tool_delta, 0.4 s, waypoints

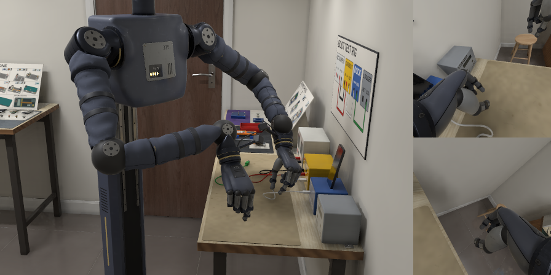R 100 559 1084, -2 100 6, 39 6 -92, 13, tips 15 27 125, 15 67 126, 6 44 74, -10 40 66, -22 39 60. L 236 600 1336, -37 91 -17, -55 -6 83, 12, tips 15 -28 124, 15 -65 126, 6 -44 75, -10 -40 66, -22 -39 60. Base. Camera 685, 0 30 95, 100 -1 0

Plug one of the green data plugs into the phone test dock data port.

R502499500500500500499t500500500i500500500m500500500r500500500l500500500 L498501499500500500499t500500500i500500500m500500500r500500500l500500500 B500500561
